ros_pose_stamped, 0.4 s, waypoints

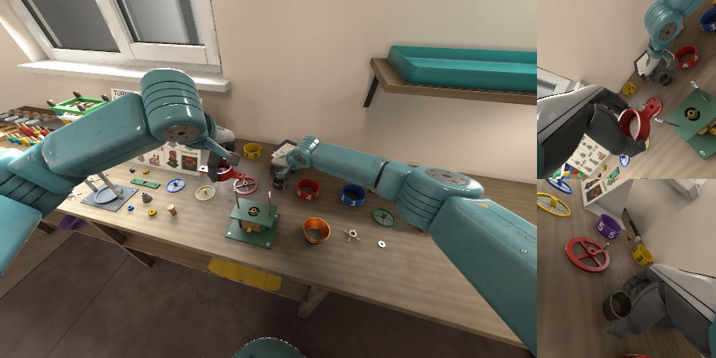R 653 -42 32, 0 0 -100, 87 49 0, 65, tips 15 7 124, 24 87 125, 6 87 125. L 501 119 231, 5 20 -98, -97 26 0, 54, tips 16 -10 124, 23 -79 126, 6 -78 125. Base. Head 0 45. Camera 166 0 523, 71 0 -71, 0 -100 0
right_pose: {position: {x: 0.6532, y: -0.0417, z: 0.0319}, orientation: {x: 0.503, y: 0.865, z: -0.001, w: 0.002}}
right_gripper: {position: 0.0655}
right_thumb: {thumb_x: 0.0150, thumb_y: 0.0066, thumb_z: 0.1242}
right_index: {index_x: 0.0237, index_y: 0.0872, index_z: 0.1255}
right_middle: {middle_x: 0.0063, middle_y: 0.0869, middle_z: 0.1251}
left_pose: {position: {x: 0.5010, y: 0.1189, z: 0.2306}, orientation: {x: -0.605, y: 0.789, z: 0.065, w: 0.084}}
left_gripper: {position: 0.0536}
left_thumb: {thumb_x: 0.0163, thumb_y: -0.0099, thumb_z: 0.1244}
left_index: {index_x: 0.0234, index_y: -0.0789, index_z: 0.1258}
left_middle: {middle_x: 0.0064, middle_y: -0.0782, middle_z: 0.1251}
base: {forward: 0.0000, left: 0.0000, turn_left: 0.000}
head: {pan: 0.001, tilt: 0.785}

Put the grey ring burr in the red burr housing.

right_pose: {position: {x: 0.6533, y: -0.0417, z: 0.0322}, orientation: {x: 0.499, y: 0.867, z: -0.001, w: 0.000}}
right_gripper: {position: 0.0501}
right_thumb: {thumb_x: 0.0151, thumb_y: 0.0148, thumb_z: 0.1242}
right_index: {index_x: 0.0237, index_y: 0.0787, index_z: 0.1255}
right_middle: {middle_x: 0.0063, middle_y: 0.0783, middle_z: 0.1252}
left_pose: {position: {x: 0.5010, y: 0.1189, z: 0.2308}, orientation: {x: -0.605, y: 0.789, z: 0.065, w: 0.084}}
left_gripper: {position: 0.0392}
left_thumb: {thumb_x: 0.0154, thumb_y: -0.0210, thumb_z: 0.1235}
left_index: {index_x: 0.0225, index_y: -0.0723, index_z: 0.1253}
left_middle: {middle_x: 0.0065, middle_y: -0.0730, middle_z: 0.1241}
base: {forward: 0.0000, left: 0.0000, turn_left: 0.001}
